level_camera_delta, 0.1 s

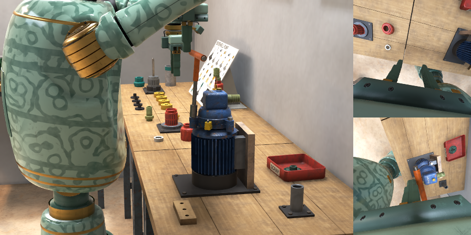R 27 196 1638, -1 100 -1, 99 1 10, 0. L -6 304 1906, 0 100 -1, 15 -1 -99, 49. Base. Camera 582, 0 23 97, 100 1 0

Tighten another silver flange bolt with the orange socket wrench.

R503474470501500499500 L499499499500500500500 B500500500
